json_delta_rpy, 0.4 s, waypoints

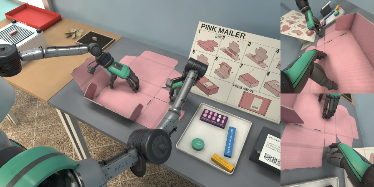R 657 -260 29, -15 -28 -95, 46 83 -31, 0, tips 33 78 95, 23 106 123, 5 40 64, -10 38 59, -22 37 54. L 629 15 15, 2 -2 -100, -31 95 -3, 96, tips 16 11 123, 21 -105 124, 5 -106 125, -13 -107 122, -28 -104 102. Base. Camera 30 -494 783, 57 40 -72, 53 -85 -5

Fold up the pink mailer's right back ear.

{"right": {"position": {"x": -1.6, "y": 0.2, "z": -26.3}, "rotation": {"roll": 15.1, "pitch": -7.6, "yaw": -0.6}, "thumb": {"thumb_x": 0.4, "thumb_y": 0.2, "thumb_z": -0.5}, "index": {"index_x": 6.0, "index_y": 10.3, "index_z": -4.2}, "middle": {"middle_x": 0.0, "middle_y": -0.2, "middle_z": -0.5}, "ring": {"ring_x": -0.1, "ring_y": 0.0, "ring_z": -0.3}, "little": {"little_x": 0.1, "little_y": 0.0, "little_z": -0.1}}, "left": {"position": {"x": -1.7, "y": 1.5, "z": -18.0}, "rotation": {"roll": 0.8, "pitch": 1.1, "yaw": -0.3}, "grip": 0.90, "thumb": {"thumb_x": 0.6, "thumb_y": -4.2, "thumb_z": 1.2}, "index": {"index_x": 0.6, "index_y": -0.6, "index_z": -0.5}, "middle": {"middle_x": 0.8, "middle_y": 0.4, "middle_z": 1.4}, "ring": {"ring_x": -0.2, "ring_y": 0.3, "ring_z": -0.3}, "little": {"little_x": 0.0, "little_y": -0.2, "little_z": 0.1}}, "base": {"forward": -0.1, "left": 0.1, "turn_left": 0.0}}
